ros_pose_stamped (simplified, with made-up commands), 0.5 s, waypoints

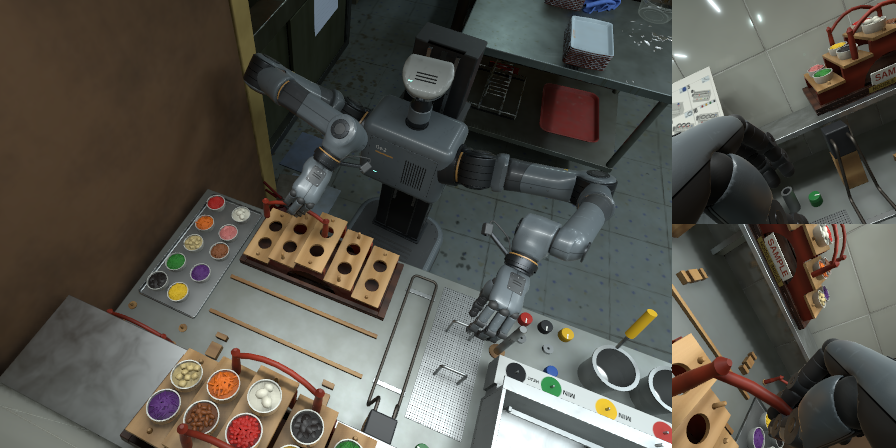R 506 -128 1033, 21 -42 -88, 97 16 16, 0, tips 16 40 124, 24 51 125, 6 48 124, -13 41 60. L 551 346 1021, 44 -19 -88, -89 -21 -41, 36, tips 17 -20 124, 26 -73 125, 6 -73 125, -15 -73 121. Base. Camera 980 220 1869, -49 -25 -84, -49 87 3
right_pose: {position: {x: 0.5055, y: -0.1276, z: 1.0327}, orientation: {x: 0.644, y: 0.726, z: -0.089, w: 0.225}}
right_gripper: {position: 0.0000}
right_thumb: {thumb_x: 0.0163, thumb_y: 0.0398, thumb_z: 0.1238}
right_index: {index_x: 0.0238, index_y: 0.0514, index_z: 0.1252}
right_middle: {middle_x: 0.0056, middle_y: 0.0483, middle_z: 0.1244}
right_ring: {ring_x: -0.0133, ring_y: 0.0413, ring_z: 0.0599}
left_pose: {position: {x: 0.5513, y: 0.3457, z: 1.0209}, orientation: {x: -0.740, y: 0.625, z: -0.238, w: 0.073}}
left_gripper: {position: 0.0364}
left_thumb: {thumb_x: 0.0167, thumb_y: -0.0200, thumb_z: 0.1241}
left_index: {index_x: 0.0259, index_y: -0.0730, index_z: 0.1249}
left_middle: {middle_x: 0.0056, middle_y: -0.0728, middle_z: 0.1248}
left_ring: {ring_x: -0.0149, ring_y: -0.0730, ring_z: 0.1213}
base: {forward: 0.0000, left: 0.0000, turn_left: 0.000}

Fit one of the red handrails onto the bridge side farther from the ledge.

right_pose: {position: {x: 0.4278, y: -0.0700, z: 1.0423}, orientation: {x: 0.644, y: 0.726, z: -0.092, w: 0.222}}
right_thumb: {thumb_x: 0.0174, thumb_y: 0.0467, thumb_z: 0.1219}
right_index: {index_x: 0.0238, index_y: 0.0473, index_z: 0.1239}
right_middle: {middle_x: 0.0056, middle_y: 0.0459, middle_z: 0.1230}
right_ring: {ring_x: -0.0133, ring_y: 0.0413, ring_z: 0.0605}
left_pose: {position: {x: 0.5514, y: 0.3458, z: 1.0209}, orientation: {x: -0.740, y: 0.625, z: -0.238, w: 0.073}}
left_gripper: {position: 0.0363}
left_thumb: {thumb_x: 0.0168, thumb_y: -0.0201, thumb_z: 0.1241}
left_index: {index_x: 0.0256, index_y: -0.0735, index_z: 0.1249}
left_middle: {middle_x: 0.0056, middle_y: -0.0729, middle_z: 0.1248}
left_ring: {ring_x: -0.0151, ring_y: -0.0728, ring_z: 0.1214}
